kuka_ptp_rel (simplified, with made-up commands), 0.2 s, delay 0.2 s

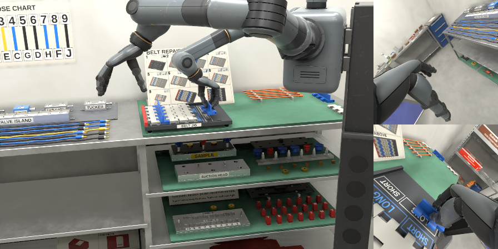R joints 76 50 -90 78 -85 106 4, 481 -203 96, -1 -1 -100, -78 -62 2, 1, tips 17 36 123, 24 54 125, 6 52 124, -13 49 121. L joints 64 107 -59 105 -97 61 -135, 542 403 303, 0 0 -100, -92 -39 0, 96, tips 17 13 122, 29 -106 123, 6 -107 125, -18 -107 121. Torso joints 714. Base. Camera -87 1515 598, 35 -89 -31, -93 -35 -3

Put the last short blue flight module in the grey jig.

R: PTP_REL {A1 1.41, A2 -2.41, A3 -2.82, A4 -3.00, A5 1.50, A6 -1.28, A7 -0.72}
R: GRIP(0.0)
R: SET_middle({middle_x 0.0, middle_y -1.0, middle_z -0.9})
L: PTP_REL {A1 0.11, A2 0.10, A3 0.08, A4 -0.07, A5 0.21, A6 0.13, A7 -0.19}
SET_torso({t1 -1.8})
